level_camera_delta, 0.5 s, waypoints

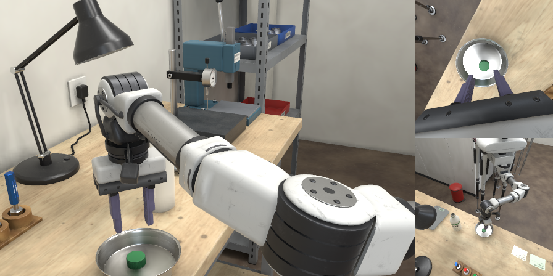R -128 404 634, 0 100 1, -91 0 -42, 43. Camera 1410, 0 37 93, 100 0 0

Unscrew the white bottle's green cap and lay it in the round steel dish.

R501447500500500499500
